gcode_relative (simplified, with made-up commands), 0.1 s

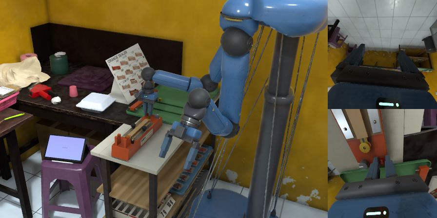R 518 -97 78, 1 0 -100, 98 -18 0, 19. L 228 543 259, 23 52 -82, -91 41 0, 94. Base. Camera 35 1485 932, 22 -87 -45, -97 -25 2

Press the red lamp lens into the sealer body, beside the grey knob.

T1 G91 G1 X0.0 Y0.0 Z0.0 A0.0 B0.0 C0.0 S27.9
